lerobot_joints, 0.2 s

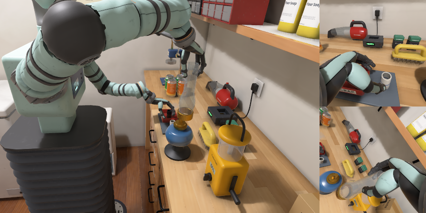R joints 123 76 -97 108 -96 69 -164, 473 -169 404, -1 1 -100, 91 41 0, 29, tips 12 18 104, 20 58 105, 4 60 105. L joints 16 31 -33 118 23 -74 118, 469 111 76, 35 -61 -71, -86 -51 0, 49, tips 13 -8 105, 18 -70 105, 3 -70 105. Torso joints 358. Base. Camera 283 -778 622, 13 87 -48, 99 -13 4
{"right_j1.pos": 122.6, "right_j2.pos": 75.7, "right_j3.pos": -96.6, "right_j4.pos": 107.8, "right_j5.pos": -96.0, "right_j6.pos": 68.5, "right_j7.pos": -164.2, "right_grip.pos": 36, "right_thumb_x.pos": 12.2, "right_thumb_y.pos": 17.9, "right_thumb_z.pos": 104.3, "right_index_x.pos": 20.1, "right_index_y.pos": 58.1, "right_index_z.pos": 105.1, "right_middle_x.pos": 4.4, "right_middle_y.pos": 60.3, "right_middle_z.pos": 105.0, "left_j1.pos": 15.7, "left_j2.pos": 30.7, "left_j3.pos": -33.4, "left_j4.pos": 118.0, "left_j5.pos": 23.1, "left_j6.pos": -74.3, "left_j7.pos": 118.3, "left_grip.pos": 61, "left_thumb_x.pos": 13.0, "left_thumb_y.pos": -8.5, "left_thumb_z.pos": 104.6, "left_index_x.pos": 17.9, "left_index_y.pos": -70.0, "left_index_z.pos": 105.5, "left_middle_x.pos": 3.0, "left_middle_y.pos": -70.4, "left_middle_z.pos": 105.3, "t1.pos": 358.1, "forward.pos": 0.0, "left.pos": 0.0, "turn_left.pos": 0.0}

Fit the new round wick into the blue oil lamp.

{"right_j1.pos": 122.6, "right_j2.pos": 75.7, "right_j3.pos": -96.5, "right_j4.pos": 107.7, "right_j5.pos": -95.9, "right_j6.pos": 68.6, "right_j7.pos": -164.3, "right_grip.pos": 17, "right_thumb_x.pos": 12.7, "right_thumb_y.pos": 36.0, "right_thumb_z.pos": 99.4, "right_index_x.pos": 19.2, "right_index_y.pos": 51.2, "right_index_z.pos": 103.4, "right_middle_x.pos": 4.4, "right_middle_y.pos": 49.7, "right_middle_z.pos": 101.4, "left_j1.pos": 15.9, "left_j2.pos": 30.0, "left_j3.pos": -34.1, "left_j4.pos": 116.4, "left_j5.pos": 21.8, "left_j6.pos": -72.6, "left_j7.pos": 118.0, "left_grip.pos": 48, "left_thumb_x.pos": 13.0, "left_thumb_y.pos": -14.5, "left_thumb_z.pos": 104.6, "left_index_x.pos": 17.9, "left_index_y.pos": -65.0, "left_index_z.pos": 105.5, "left_middle_x.pos": 3.0, "left_middle_y.pos": -65.4, "left_middle_z.pos": 105.3, "t1.pos": 358.1, "forward.pos": 0.0, "left.pos": 0.2, "turn_left.pos": 0.0}
